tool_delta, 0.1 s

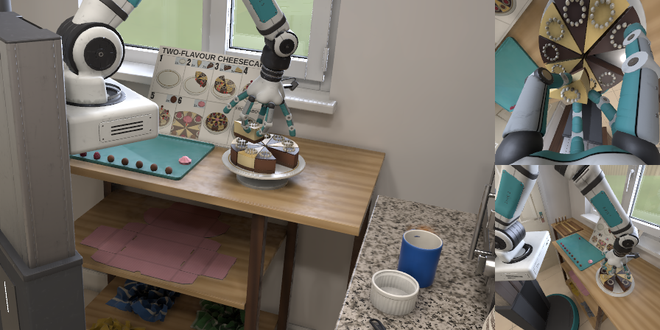R 58 560 1521, -18 98 11, -25 6 -97, 39, tips 0 -27 147, 98 -32 141, 16 22 146, -17 22 147, -97 -31 141. Base. Camera 727, 2 41 91, 100 -6 0

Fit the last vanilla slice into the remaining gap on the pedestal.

R554521487505502521486t500503499i500500500m499497499r503496498l500500500 B500500500
